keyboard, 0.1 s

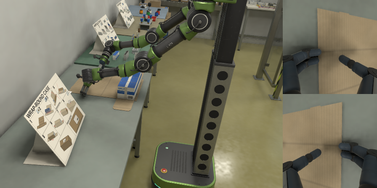R -278 895 1877, -37 90 -21, 6 25 97, 42, tips 0 -29 130, 12 28 130, -12 32 131. L -320 895 1606, -29 90 32, 24 -26 94, 42, tips 0 29 129, 12 -28 131, -12 -32 130. Base. Camera 908, 3 49 87, 100 -6 0

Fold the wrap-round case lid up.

R> d1 r6 j1 x2 L> r6 j1 x2
